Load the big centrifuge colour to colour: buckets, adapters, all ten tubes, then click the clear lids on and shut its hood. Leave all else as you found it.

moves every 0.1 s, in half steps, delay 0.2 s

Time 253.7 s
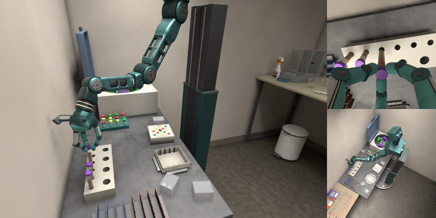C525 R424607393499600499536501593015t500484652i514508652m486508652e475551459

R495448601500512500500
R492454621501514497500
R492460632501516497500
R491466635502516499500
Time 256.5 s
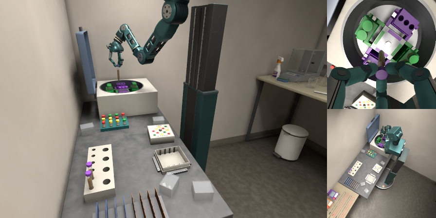C525 R414565577499600499592501540015t500484652i514508652m486508652e468543543

R505534573502508499500
R504544548
R501542523503502501500
R499534509
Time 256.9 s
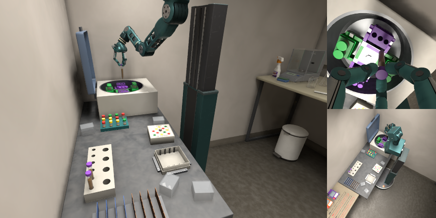C525 R416569599500600498595500532015t500484652i514508652m486508652e469533554

R498520501
hold
hold
hold
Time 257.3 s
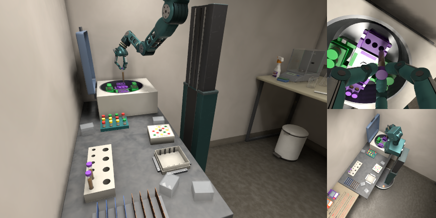C525 R416576602500600499595500532015t500484652i514508652m486508652e470533555

R497504499502500499500
R497510497
R497516497502500499500
R499518498
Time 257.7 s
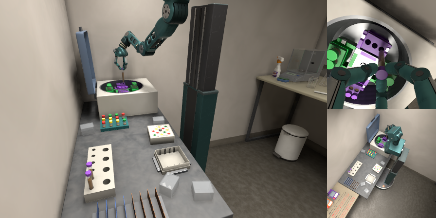C525 R416577602500600500595500532015t500484652i514508652m486508652e470533555

R500522500
R500526500
R500532500
R500538500
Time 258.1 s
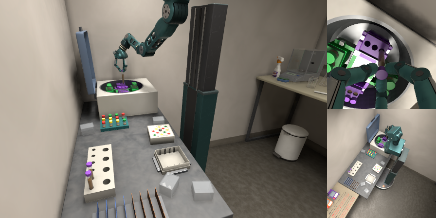C525 R415581602500600501595500531015t500484652i514508652m486508652e470534554

R499542498
R499546498
R499546498
R500544500
